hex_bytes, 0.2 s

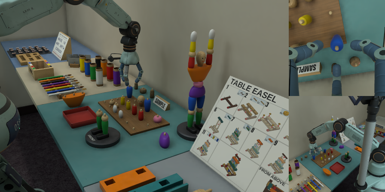R -63 494 1325, -1 100 -1, 23 1 97, 56, tips 0 -36 147, 31 18 147, -31 18 147. Base. Camera 593, 1 40 92, 100 -2 0

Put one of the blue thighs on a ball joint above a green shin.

80380580F8008008009E18008218007E07EC8008207EC800800800800
